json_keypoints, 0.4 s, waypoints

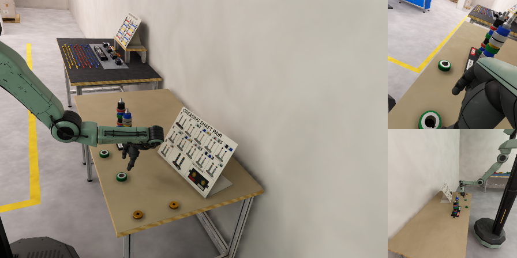R 523 120 94, -29 -6 -95, -23 97 1, 46, tips 19 11 149, 20 101 150, 8 53 89, -13 48 79. Base. Camera 499 -971 947, 25 82 -51, 97 -22 13
{"arm": {"points": [558.6, 127.8, 208.3, 531.0, 88.2, 93.6, 515.7, 152.6, 94.2], "thumb": [19.4, 11.4, 148.6], "index": [19.7, 100.7, 150.0], "middle": [7.6, 52.5, 89.2], "ring": [-13.4, 48.2, 79.5]}, "base": [0.0, 0.0, 0.000]}

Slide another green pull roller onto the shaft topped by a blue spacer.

{"arm": {"points": [550.0, 119.7, 185.2, 523.6, 78.9, 70.7, 507.1, 142.3, 70.6], "thumb": [19.4, 12.9, 148.6], "index": [19.7, 99.8, 150.0], "middle": [7.5, 52.7, 89.1], "ring": [-13.4, 48.2, 79.6]}, "base": [0.2, 0.0, 0.000]}
